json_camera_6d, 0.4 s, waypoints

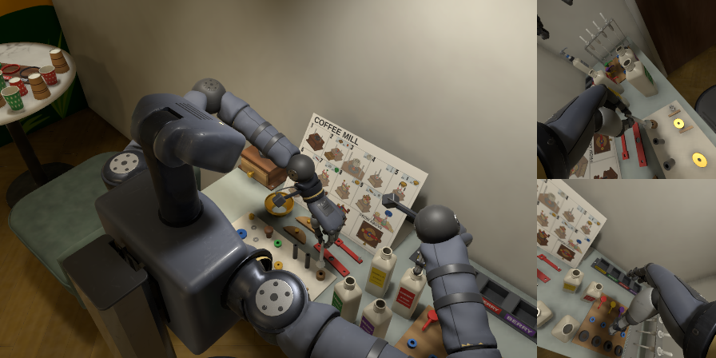R 354 160 977, 1 72 70, 70 -50 51, 96, tips 15 -12 123, 21 106 124, 4 106 125, -13 107 122, -28 104 102. L 149 171 1221, 2 72 70, -72 -48 51, 0, tips 15 -39 124, 16 -56 125, 6 -44 64, -10 -42 57, -22 -41 51. Base. Camera 1939, -1 -72 -70
{"right": {"position": [0.354, 0.160, 0.977], "rotation": [-0.713, -0.482, 0.508, 0.701, -0.502, 0.507], "gripper": 0.096, "thumb": [0.015, -0.012, 0.123], "index": [0.021, 0.106, 0.124], "middle": [0.004, 0.106, 0.125], "ring": [-0.013, 0.107, 0.122], "little": [-0.028, 0.104, 0.102]}, "left": {"position": [0.149, 0.171, 1.221], "rotation": [-0.697, 0.506, -0.507, -0.717, -0.477, 0.509], "gripper": 0.000, "thumb": [0.015, -0.039, 0.124], "index": [0.016, -0.056, 0.125], "middle": [0.006, -0.044, 0.064], "ring": [-0.010, -0.042, 0.057], "little": [-0.022, -0.041, 0.051]}, "base": [0.000, 0.000, 0.000]}

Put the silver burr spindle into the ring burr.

{"right": {"position": [0.354, 0.160, 0.977], "rotation": [-0.713, -0.482, 0.509, 0.701, -0.502, 0.506], "gripper": 0.096, "thumb": [0.015, -0.012, 0.123], "index": [0.021, 0.106, 0.124], "middle": [0.004, 0.106, 0.125], "ring": [-0.013, 0.107, 0.122], "little": [-0.028, 0.104, 0.102]}, "left": {"position": [0.127, 0.091, 1.231], "rotation": [-0.536, 0.595, -0.599, -0.844, -0.364, 0.394], "gripper": 0.000, "thumb": [0.016, -0.050, 0.120], "index": [0.018, -0.046, 0.121], "middle": [0.006, -0.045, 0.063], "ring": [-0.011, -0.043, 0.056], "little": [-0.022, -0.042, 0.051]}, "base": [0.000, 0.000, 0.000]}
